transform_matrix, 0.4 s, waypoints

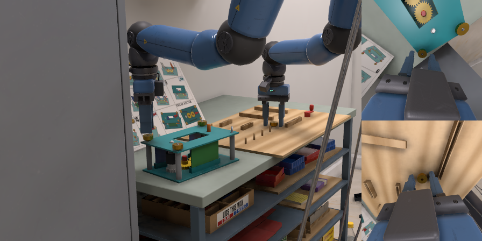R 399 -441 23, 0 0 -100, -98 -22 0, 39. L 536 71 119, 0 0 -100, -50 87 0, 39. Base. Camera -204 1116 451, 51 -83 -24, -86 -51 -4
right matrix: 0.215 -0.977 0.001 0.399 -0.977 -0.215 0.004 -0.441 -0.003 -0.002 -1.000 0.023; gripper: 0.039
left matrix: -0.867 -0.498 -0.002 0.536 -0.498 0.867 0.002 0.071 0.001 0.003 -1.000 0.119; gripper: 0.039
base: 0.000 0.000 0.000

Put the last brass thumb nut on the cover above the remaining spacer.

right matrix: 0.215 -0.977 0.002 0.399 -0.977 -0.215 0.003 -0.441 -0.003 -0.003 -1.000 0.022; gripper: 0.000
left matrix: -0.867 -0.498 -0.002 0.537 -0.498 0.867 0.002 0.071 0.001 0.003 -1.000 0.119
